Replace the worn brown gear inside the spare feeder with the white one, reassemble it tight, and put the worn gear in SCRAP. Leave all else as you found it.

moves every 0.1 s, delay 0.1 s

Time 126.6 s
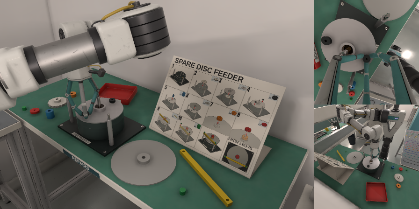C532 R435635453500600500439500421019t500484699i514508699m486508699e490541388

R498498499501427500500
R498498499500428500500
R498498499500428500500
R498498499500428500500e503508496
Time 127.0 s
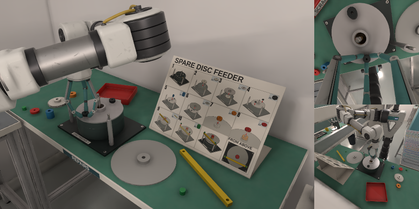C532 R435635453500600500518500402019t500484699i514508699m486508699e491543387

R498498499500427500500
R498498499500427500500
R499498499500427500500e503505495
R499498499500427500500
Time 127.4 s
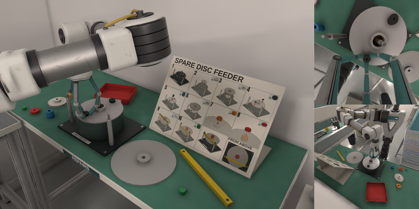C532 R435635453500600500585500448019t500484699i514508699m486508699e491545387

R499498499500427500500
R499498500500427500500e503505496
R499498500500427500500
R499498500500428500500
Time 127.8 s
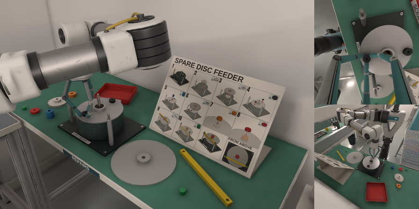C532 R435635453500600500598500518019t500484699i514508699m486508699e492547387

R499498500500428500500e502504497
R499498500500428500500t500513496i483490493m519490492
R499498500500427500500
R499498500500427500500i484491494m518490493e502504497
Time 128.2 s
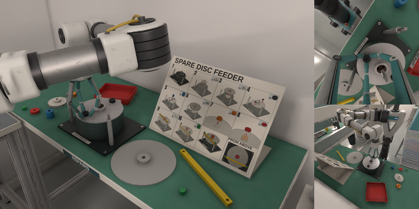C532 R435635453500600500543500590019t500484699i514508699m486508699e492548387

R499498500500434500500t500506498i492496497m508495497
R499498500500446500500t500499500i500501500m499500500
R499498500500463500500i501501500
R499499500500480500500t500499500i501501500m499501500
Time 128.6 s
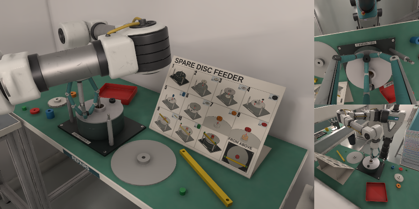C532 R435634453500600500473500596022t500482699i515509699m485508699e492550387

Rt500499500i502500500m499501500
R498499500t500497500i503501500m497502500
Rt500495500i504502500m496503500
Rm496503500
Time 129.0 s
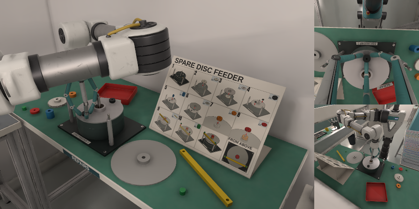C532 R435634453500600500462500593028t500480699i518510699m482510699e492550386

Rt500499500i501501500m499501500
R499499500500516500500
R499499500500539500500e501497498
R499499500500559500500
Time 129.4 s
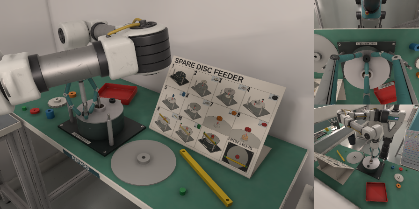C532 R435634453500600500470500596032t500478699i520511699m481511699e492550387

R499499500500568500500
R498499500500571500500
R498499500500572500500
R498499500500573500500
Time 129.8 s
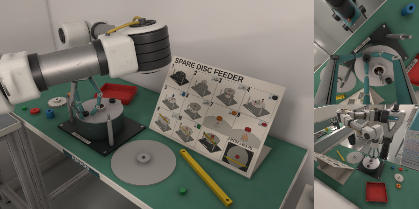C532 R435634453500600500545500589032t500478699i520512699m481511699e492549387

R498499499500573500500e499492498
R498499499500573500500
R499499500500573500500
R499499500500573500500e500494497
